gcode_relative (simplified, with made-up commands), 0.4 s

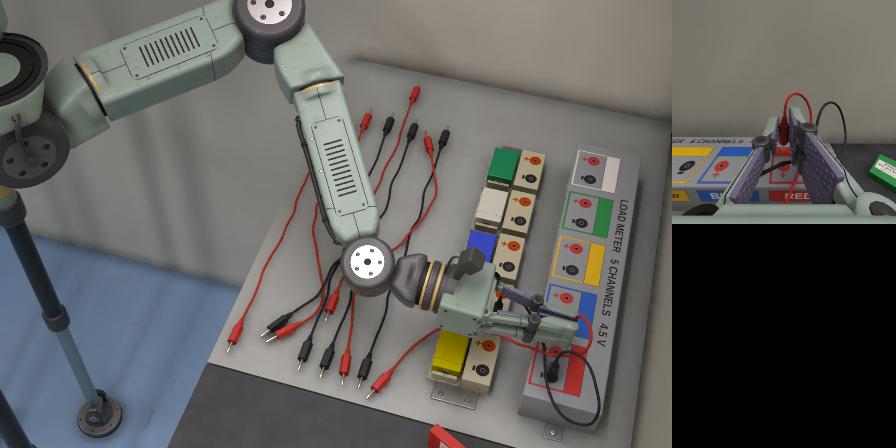R 904 -234 116, 94 -32 -8, -32 -95 0, 12. Base. Camera 621 -873 1084, 1 64 -77, 100 -2 -1

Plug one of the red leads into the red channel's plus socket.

G91 G1 X-5.6 Y2.2 Z-8.4 A0.0 B0.0 C0.0 S9.6
